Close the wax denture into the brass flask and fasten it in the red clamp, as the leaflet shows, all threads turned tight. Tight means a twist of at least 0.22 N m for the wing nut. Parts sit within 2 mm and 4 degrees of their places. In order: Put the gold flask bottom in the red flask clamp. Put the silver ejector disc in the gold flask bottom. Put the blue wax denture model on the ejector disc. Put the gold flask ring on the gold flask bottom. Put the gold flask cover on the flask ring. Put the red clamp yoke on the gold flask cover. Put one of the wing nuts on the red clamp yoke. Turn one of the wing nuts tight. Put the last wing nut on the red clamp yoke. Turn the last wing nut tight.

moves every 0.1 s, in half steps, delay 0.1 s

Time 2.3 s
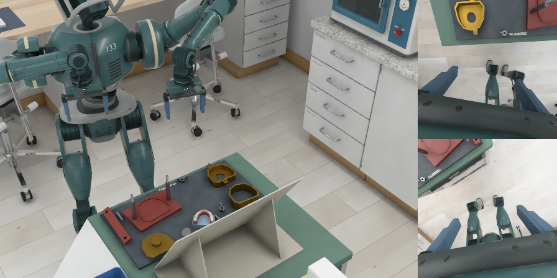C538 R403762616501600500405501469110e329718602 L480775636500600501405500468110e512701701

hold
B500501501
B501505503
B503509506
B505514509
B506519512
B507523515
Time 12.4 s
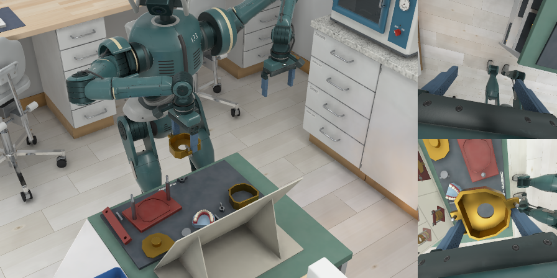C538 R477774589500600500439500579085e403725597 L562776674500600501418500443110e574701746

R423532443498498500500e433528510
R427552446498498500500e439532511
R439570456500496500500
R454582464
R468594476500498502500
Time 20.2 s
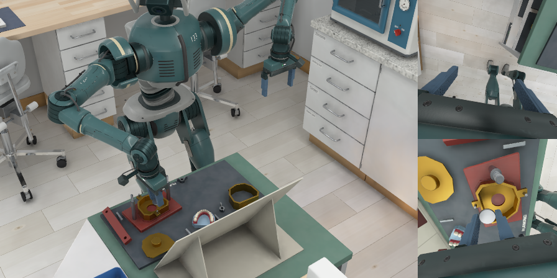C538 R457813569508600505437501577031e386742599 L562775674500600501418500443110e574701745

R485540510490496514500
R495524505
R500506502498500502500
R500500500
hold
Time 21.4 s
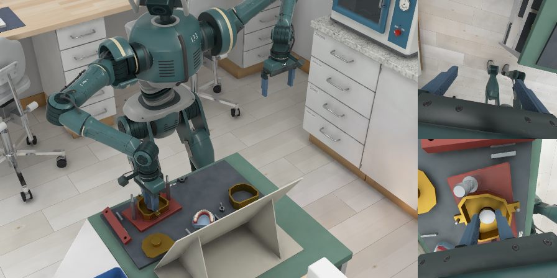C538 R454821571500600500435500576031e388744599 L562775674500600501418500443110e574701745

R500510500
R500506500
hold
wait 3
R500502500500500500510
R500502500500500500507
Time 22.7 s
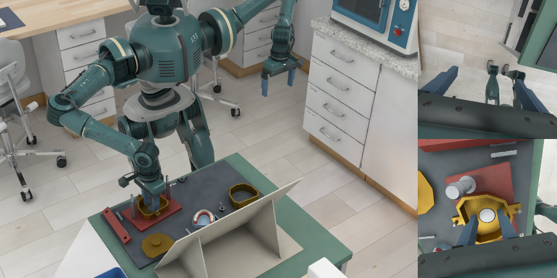C538 R454821571500600499435500576038e387744599 L562776674500600501418500443110e574701745

R514448498500502500500
R528450496500510500495
R547460493500524500500
R562474493500534500500
R567484490500536500500
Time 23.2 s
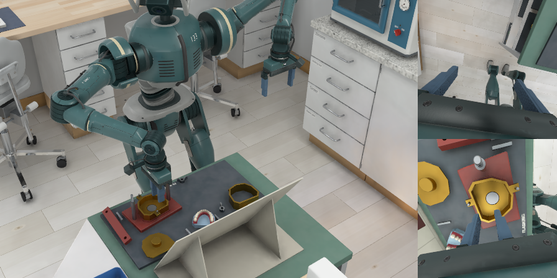C538 R464809570500600499448501585028e395740596 L562775674500600501418500443110e574701745

R570496492500536500500e568492484
R570502492500536500500e569490488
R567508490500536500500e569502490
R567514490498536500500e568506494
R568522492498536500500
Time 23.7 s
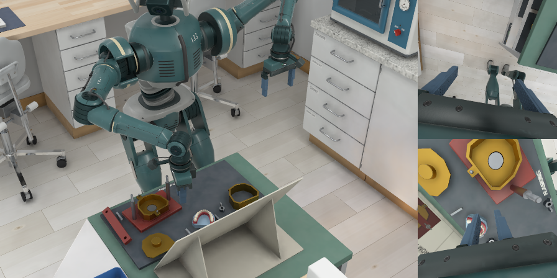C538 R483810568499600500481500598028e414740593 L562775674500600501418500443110e574701745

R566526492500534498500
R558526494500530498500
R544526494498522500500
R526518496498512500500
R510508499
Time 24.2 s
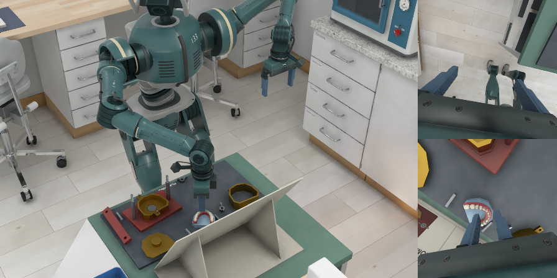C538 R496817566499600500505500600028e429744594 L562775674500600501418500443110e574701746

hold
hold
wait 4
R498500498
hold
R500500500
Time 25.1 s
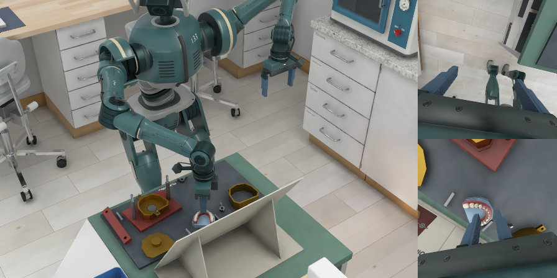C538 R496817566499600500505500600028e429744594 L562775674500600501418500443110e574701746

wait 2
R502508502
R502516502
R502520502
R502518502
R502514500
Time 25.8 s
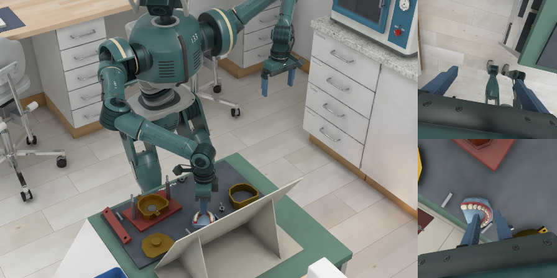C538 R497820566499600500505500600028e430746594 L562775674500600501418500443110e574701746

R500508500
R500504500
hold
hold
R500500500502500500496
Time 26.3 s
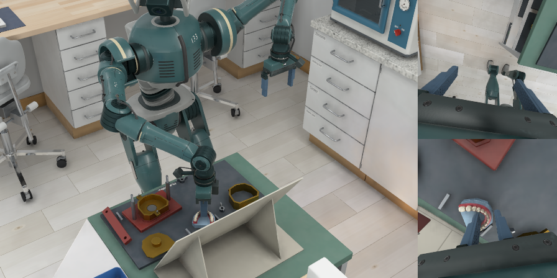C538 R497822566499600500505500600028e430747594 L562775674500600501418500443110e574701746

hold
R500500500500500500496
hold
R500500500500500500496
hold
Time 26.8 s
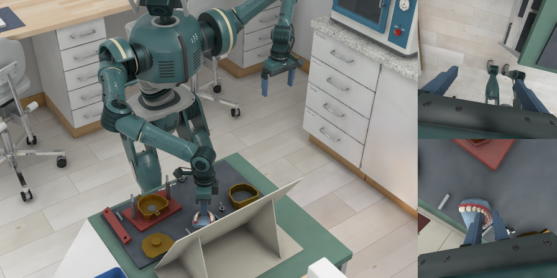C538 R497822566499600500505500600016e430747594 L562775674500600501418500443110e574701746

R500500500500500500496
hold
R500498500
R500484500
R496468501500498498496
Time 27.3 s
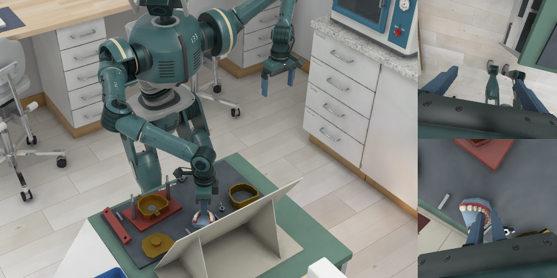C538 R497821566499600500505500600015e430746594 L562776674500600501418500443110e574701746

R481458505500496498500
R461456508500490500500
R443456510500480502500
R431460514500470502500
R425468515502464500500
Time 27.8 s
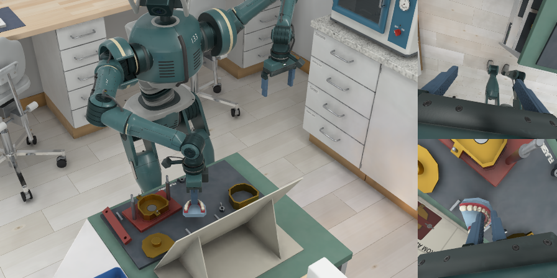C538 R485809569500600499490500599015e416740593 L562775674500600501418500443110e574701746

R423474515502462500500
R421480516502464500500
R419486516500464502500
R421496516500464502500
R421506516502464500500e425500525
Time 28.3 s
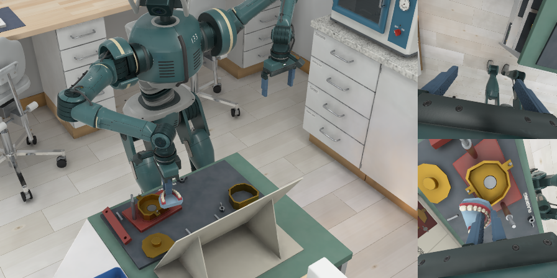C538 R463805573500600500456500590015e393739597 L562775674500600501418500443110e574701746

R431522514502468500500
R443534512500470500500
R465540507500478502500
R486534502500486500500
R496522503
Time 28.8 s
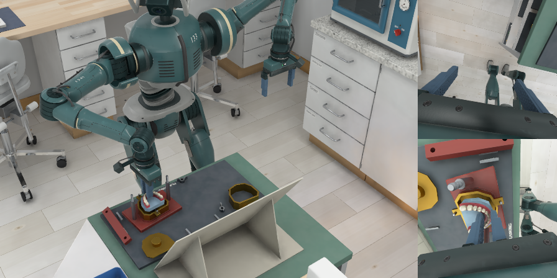C538 R451813575500600500435500576015e382742601 L562775674500600501418500443110e574701746

hold
hold
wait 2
R502500498500498500500
R501500496498494500500
R501504496
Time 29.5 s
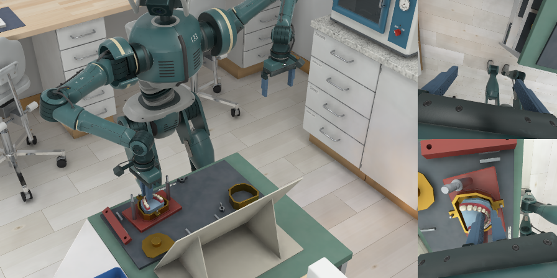C538 R450814575500600500434500575015e382742601 L562775674500600501418500443110e574701746

R500508498500498500500
R500510500
R500510500
R500510500
R500506500
